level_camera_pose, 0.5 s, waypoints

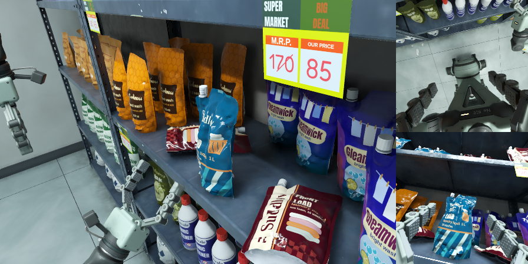R -118 359 528, 59 -62 52, 66 0 -76, 116. L -446 303 620, 0 100 0, 54 0 -84, 116. Camera 1379, -5 46 89, 99 11 0
R471590382559438552566500424116 L389576405500600500554500416116

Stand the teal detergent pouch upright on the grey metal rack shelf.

done
